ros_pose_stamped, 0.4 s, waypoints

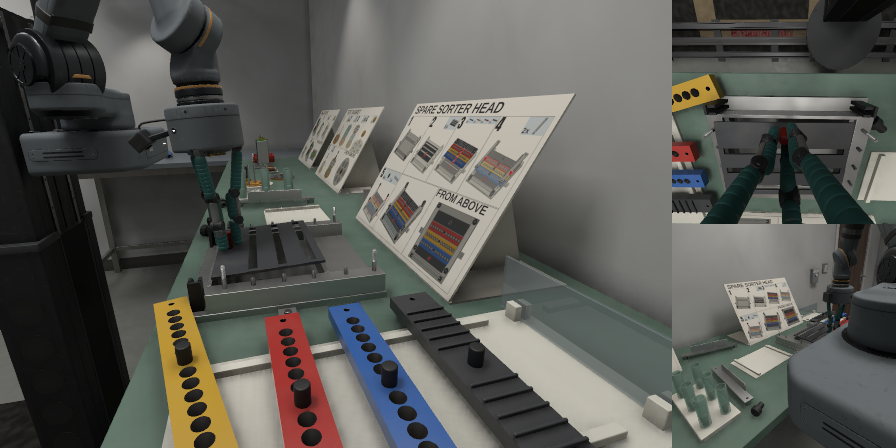R 321 -338 65, 6 -3 -100, -68 73 -6, 15. Base. Camera 370 -892 248, 22 93 -30, 97 -23 -2
pose: {position: {x: 0.3212, y: -0.3382, z: 0.0645}, orientation: {x: -0.364, y: 0.931, z: -0.025, w: 0.025}}
gripper: {position: 0.0151}
base: {forward: 0.0000, left: 0.0000, turn_left: 0.000}

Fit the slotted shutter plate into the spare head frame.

pose: {position: {x: 0.3212, y: -0.3326, z: 0.0592}, orientation: {x: -0.364, y: 0.931, z: -0.026, w: 0.027}}
gripper: {position: 0.0000}
